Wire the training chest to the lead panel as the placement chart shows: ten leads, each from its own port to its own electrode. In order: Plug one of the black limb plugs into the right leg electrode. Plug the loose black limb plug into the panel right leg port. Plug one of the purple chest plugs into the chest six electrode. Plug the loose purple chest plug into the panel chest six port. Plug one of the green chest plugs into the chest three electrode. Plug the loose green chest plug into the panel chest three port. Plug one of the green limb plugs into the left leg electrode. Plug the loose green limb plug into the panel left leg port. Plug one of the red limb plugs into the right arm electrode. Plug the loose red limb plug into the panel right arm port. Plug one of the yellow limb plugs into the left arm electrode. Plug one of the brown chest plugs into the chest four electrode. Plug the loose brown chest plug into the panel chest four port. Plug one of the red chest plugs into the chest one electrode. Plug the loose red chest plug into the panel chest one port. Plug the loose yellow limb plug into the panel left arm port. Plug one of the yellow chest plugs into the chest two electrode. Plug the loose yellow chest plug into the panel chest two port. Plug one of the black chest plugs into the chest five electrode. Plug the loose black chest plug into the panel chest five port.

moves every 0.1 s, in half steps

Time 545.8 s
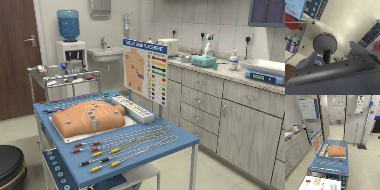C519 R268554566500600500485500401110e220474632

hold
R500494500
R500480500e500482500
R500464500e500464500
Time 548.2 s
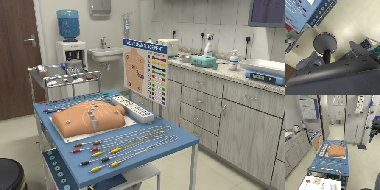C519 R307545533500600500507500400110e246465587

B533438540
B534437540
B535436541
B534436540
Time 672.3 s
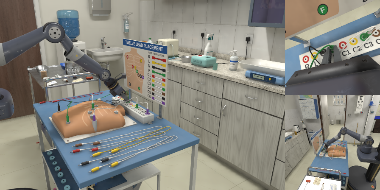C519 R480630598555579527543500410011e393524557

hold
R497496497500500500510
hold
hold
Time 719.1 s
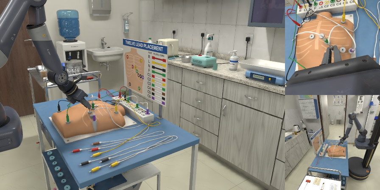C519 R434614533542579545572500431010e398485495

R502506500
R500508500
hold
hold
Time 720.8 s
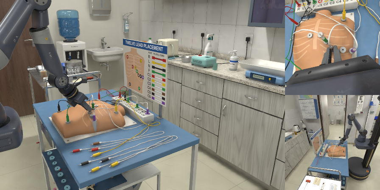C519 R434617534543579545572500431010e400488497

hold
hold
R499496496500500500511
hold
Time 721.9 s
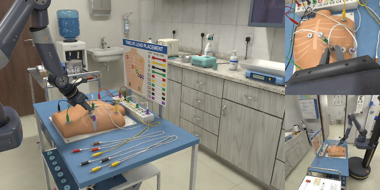C519 R434617533542579545572500431021e400487497

R496480493498500501500
R491458486493500504500
R493438476488502509500
R498428467482504516500
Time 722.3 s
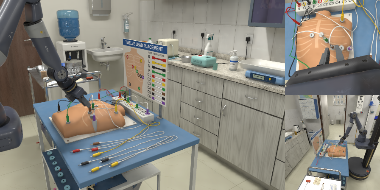C519 R433611531540581542572500431021e393479490

R507432454476506521500
R517446446474510525500
R527470447474514525500
R530490450476514525500
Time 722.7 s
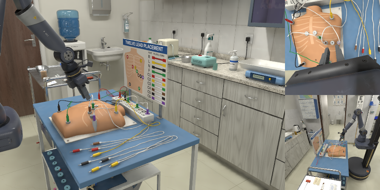C519 R436597520527594522567498426021e386471478

R531506454477512527500
R528512459477512527500
R527518463477512527500
R527524465477510529500
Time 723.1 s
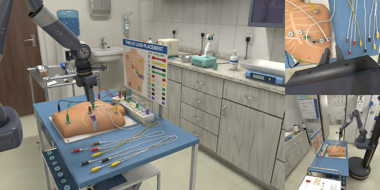C519 R443600512508600503560498420021e395475479

R526526469479510530500
R523528471479508530500
R521530472480508530500
R521532472480508530500
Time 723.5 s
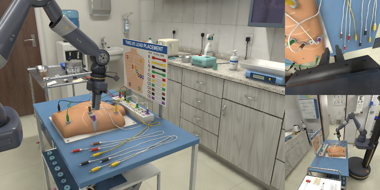C519 R448605506487599489556498417021e409486484

R521534474480508530500
R520536476482508531500
R518538476482506531500
R516540475482506533500
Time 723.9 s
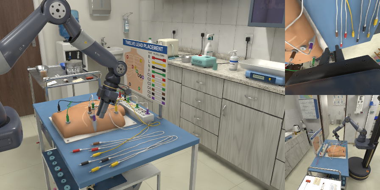C519 R453614500461589476551499414021e423502487

R516544477482508533500
R516546477484508531500
R511542480487504528500
R508538483488504524500
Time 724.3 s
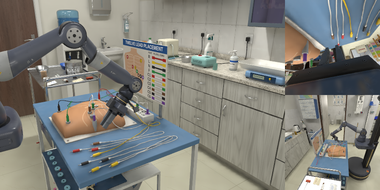C519 R456622496442575469547500412021e435523488

R505532489492504515500
R500526492496502507500
R499514496
hold
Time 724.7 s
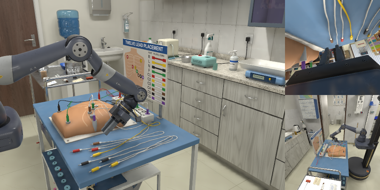C519 R457629494434567467545500411021e438534488

R498500500500500500500
hold
R497500497500500500497
R483506492500502500500
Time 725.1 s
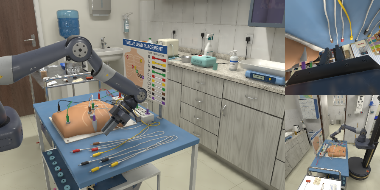C519 R457629494433567467545500411021e438534488

R469514484499504504500
R459524480496508507500
R459532482496512509500
R472532489498510508500
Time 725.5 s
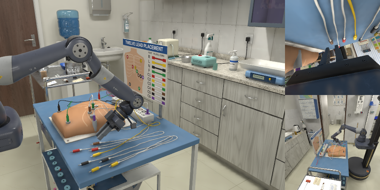C519 R451634491430564468541500409018e439535487

R487528495
R497518497
R499510498
R498508500
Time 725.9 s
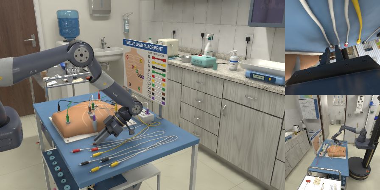C519 R448639490427562471538500407018e440539487

R498506500500500500482
hold
hold
R498500500500500500500
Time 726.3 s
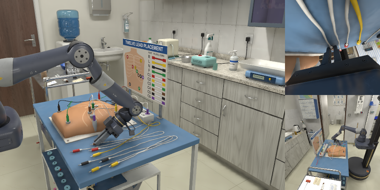C519 R448640490427561470538500407010e440539487

hold
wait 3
R498480501501500496500
R499456504502498490500
R503432507504498482500
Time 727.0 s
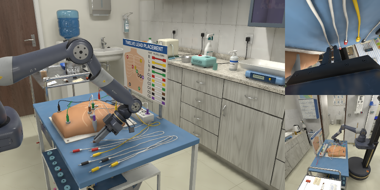C519 R448637490428563470538500407010e439533487

R506420510506496477500
R512414519507494469500
R516416526508494465500
R519422531510494465500
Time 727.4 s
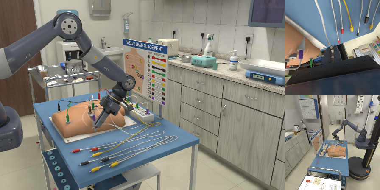C519 R451618494447580472541495409010e429510486

R521430534512494468500
R526436539514492466500
R527444543514492466500
R530448548514492466500
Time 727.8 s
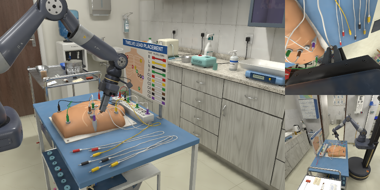C519 R456604503470593478545493411010e417494486

R531454551514492466500
R534458555516492467500
R537462560518494467500
R541466563518494467500
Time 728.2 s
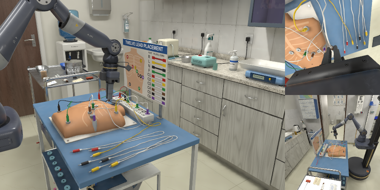C519 R464595516495599488548492413010e409487486

R544472566518492467500
R547478571520492468500
R550484576520492470500
R554492583521492470500
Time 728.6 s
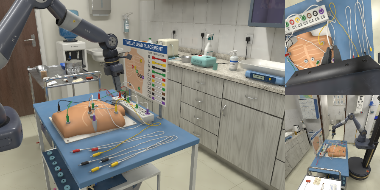C519 R474590531519598503551492414010e406486488

R558502586521494470500
R558514586523494471500
R557528588523494473500
R557546581520494476500
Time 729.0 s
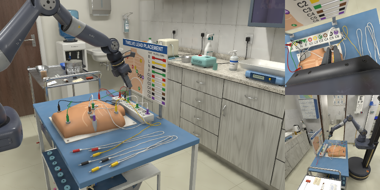C519 R487593551539590520554495416010e410493495

R551560572519494480500
R541576559518494484500
R533584543513496487500
R522584528511498490500
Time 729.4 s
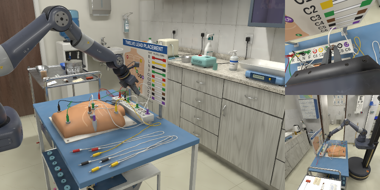C519 R497609565548582532557498418010e417509504

R513576515508498494500
R505556503505500497500
R502538499502500499500
R500518498
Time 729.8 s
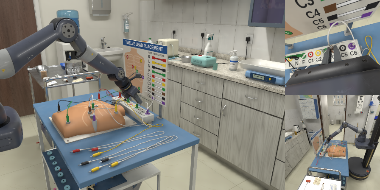C519 R499622567551579535557500418010e421519507

hold
hold
R499504498
R499510498
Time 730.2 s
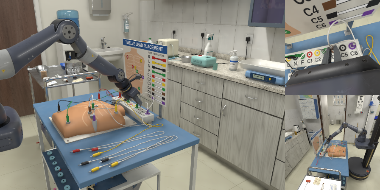C519 R499623567551579535557500418010e421519507

R499512498
R499512498
R498510500
R500508500
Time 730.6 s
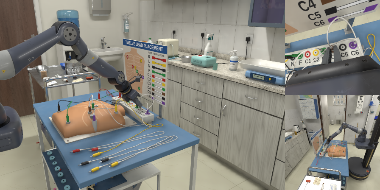C519 R499626568551579535557500418010e422522507

R500506498
R500508498
hold
hold
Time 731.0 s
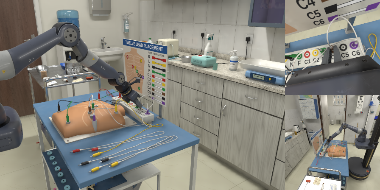C519 R499627568551579536557500418010e422523508

hold
R499520498
R499536498
R497536495
R497530495
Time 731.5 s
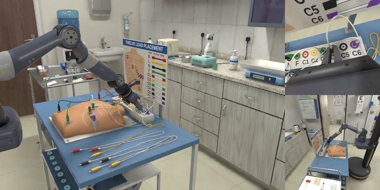C519 R499629568552577537558500418010e422525508

R497532495
R499528496
R499514496
R499498496
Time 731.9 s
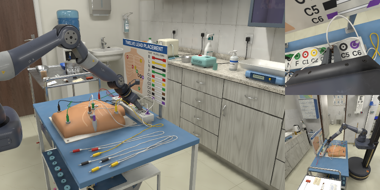C519 R499629568552577537558500418010e422525508

R499496496
hold
hold
R499496498500500500511
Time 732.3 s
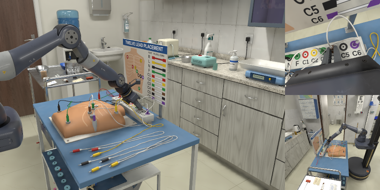C519 R499629568551578536558500418010e422524508

hold
hold
R499496498
hold
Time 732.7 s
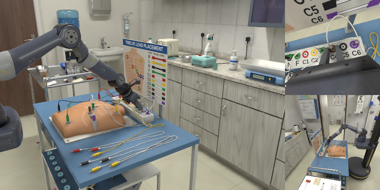C519 R499629568551579536558500418021e422524508

hold
hold
R495478495498500501500
R488456489495500503500
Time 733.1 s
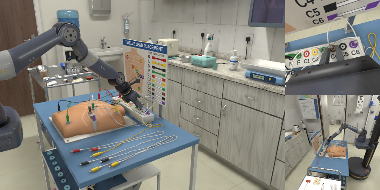C519 R498626567550579535558500418021e422522508

R480434481493500504500
R472424471490500506500
R463418456487502511500
R454422442482502514500
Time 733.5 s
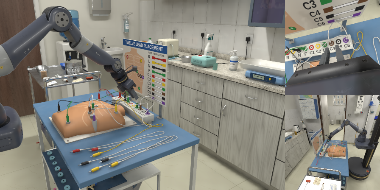C519 R493612561546584529557497418021e416507503

R448432426479502518500
R442448416479504520500
R439462410478504524500
R436474405475506527500
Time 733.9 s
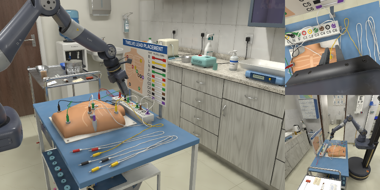C519 R479599541532594512556492418021e409492494

R436490405475506529500
R438500405477506529500
R444508409478506532500
R445514413478506534500
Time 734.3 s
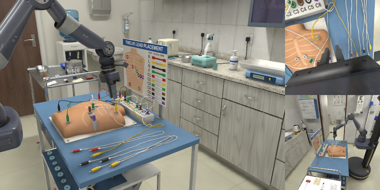C519 R466599522510599495555490417021e407487488

R450522418478506532500
R451526421480508534500
R454528423482508535500
R455530428482508533500
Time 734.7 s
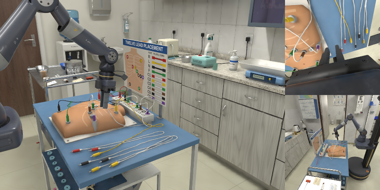C519 R457604507488598482553491416021e411489486

R456534432484510533500
R460536433485510536500
R461538437486510534500
R463542440488510534500
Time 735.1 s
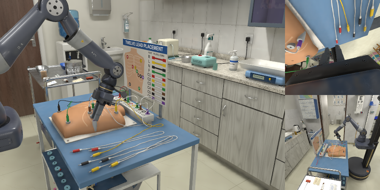C519 R447613491459587472548494412021e420497484

R464546442488510534500
R466550445490510535500
R471548456491510531500
R477546466494508525500
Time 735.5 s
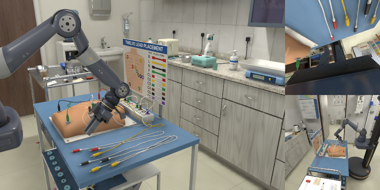C519 R440624481437572470542499409021e431510482

R485540478496506518500
R491528488498502510500
R495516495
hold
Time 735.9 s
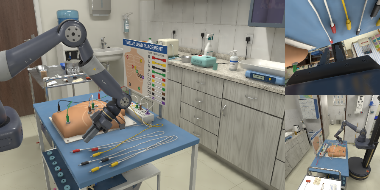C519 R439629478432567470540500408021e436519481

hold
hold
R483506492500502502500
R466514486497502503500
R457524484496502507500
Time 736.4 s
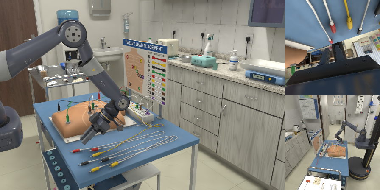C519 R436631477431566470539500408021e436519481

R456532486496502509500
R470534489498502508500
R487528495
R496518499500500500500
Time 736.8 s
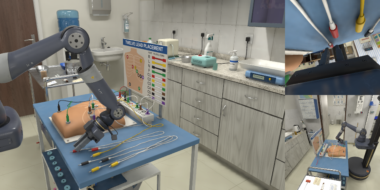C519 R429637475427561470538500408021e438525481

R498510500
R500508500
R500508498500500500479
R500502500
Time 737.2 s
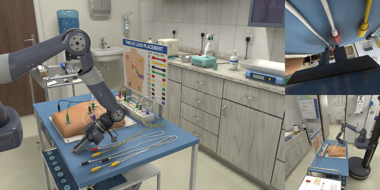C519 R429640475427561470538500408021e439527482

hold
R498500501
hold
hold
hold
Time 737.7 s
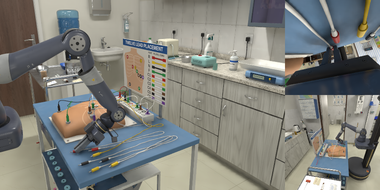C519 R429640475427561469539500408011e439527482

hold
hold
R498480501503500495500
R498458501505500489500
R499436506507498481500
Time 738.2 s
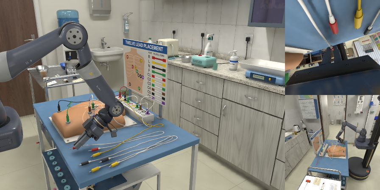C519 R429634475431566471539500408011e437521481

R498422510510496474500
R498416516514496468500
R499420520514494468500
R500424527514492468500
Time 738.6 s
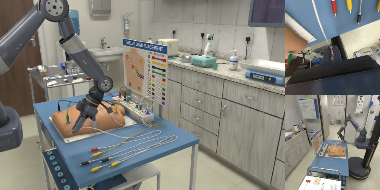C519 R429617480450583476543499410011e423497479

R499430531514492468500
R498434533516490467500
R498440534516488467500
R499444539518488469500
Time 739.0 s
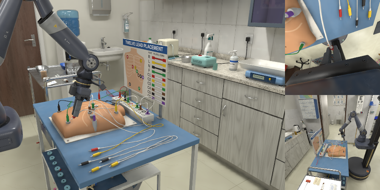C519 R429603487474595483550498413011e404479476

R501446541517488471500
R500450543517488471500
R501452548520488470500
R501454549521488470500
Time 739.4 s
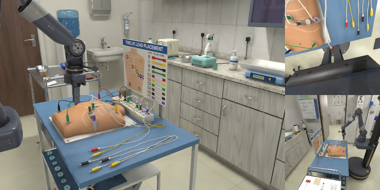C519 R429592497497600495557498418011e387470471

R500458551521486472500
R501460558521486472500
R501462564523486473500
R502466570522484474500
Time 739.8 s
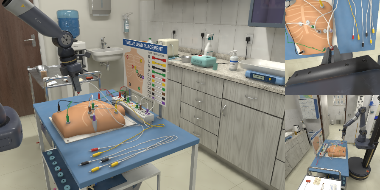C519 R429584511518598512565498424011e375466467

R505470575522484476500
R504476585524484477500
R505484594526484477500
R506498604525482479500
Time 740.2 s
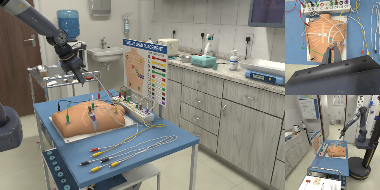C519 R430579528530591530573498431011e372465468

R507514609523482481500
R509534603520486486500
R509554593517488490500
R509574576512492493500
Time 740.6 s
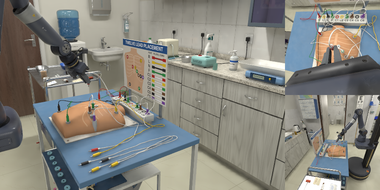C519 R432588552536581547580499441011e380471483

R507588557509494496500
R503588538
R501576521504498499500
R502558509
